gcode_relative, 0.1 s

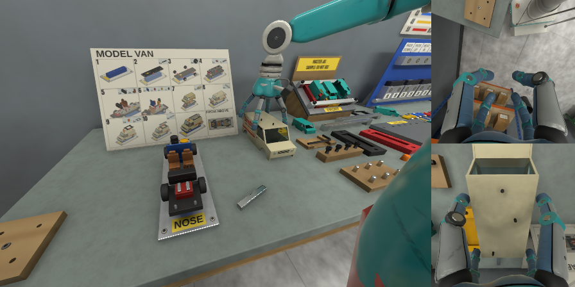R 387 -466 69, 0 0 -100, 95 32 0, 126, tips 0 -73 123, 73 0 123, 0 73 123, -73 0 123. L 353 279 240, 0 0 -100, -78 -62 0, 44, tips 0 29 123, 29 0 123, 0 -28 123, -29 0 123. Base. Head -41 32. Camera 144 -58 252, 64 -55 -53, -65 -76 0

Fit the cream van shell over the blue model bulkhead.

T1 M100 (thumb) 0.0 2.5 0.0
T1 M100 (index) -1.3 0.0 0.6
T1 M100 (middle) 0.0 -2.0 0.3
T1 M100 (ring) 1.5 0.0 0.3
T2 G91 G1 X0.0 Y0.0 Z0.0 A0.0 B0.0 C0.0 S44.0
